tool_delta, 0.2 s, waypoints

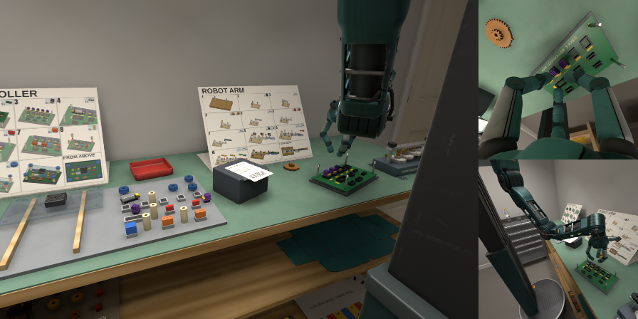R 321 266 791, 0 100 0, 83 0 -56, 24, tips 0 -20 152, 18 10 152, -18 10 152. Base. Camera 365, 1 36 93, 100 -3 0

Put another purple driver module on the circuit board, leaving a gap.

R479485495498513466501t500500500i500500499m500500500 B500500500
